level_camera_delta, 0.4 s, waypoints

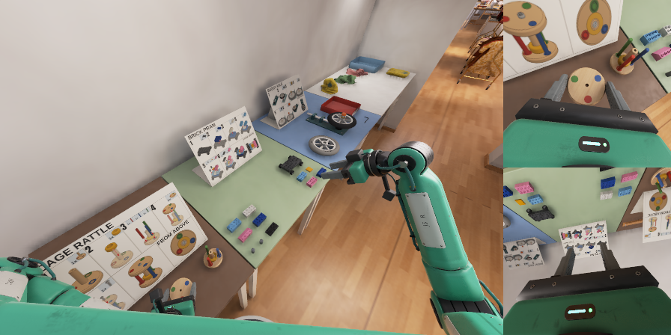R 252 436 419, -54 69 48, -67 -1 -74, 50. L -234 725 148, -16 69 70, 98 1 22, 75. Base. Camera 1603, 0 71 70, 100 0 0

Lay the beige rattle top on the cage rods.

R500500500501499499500 L549470578499534500489 B500500500
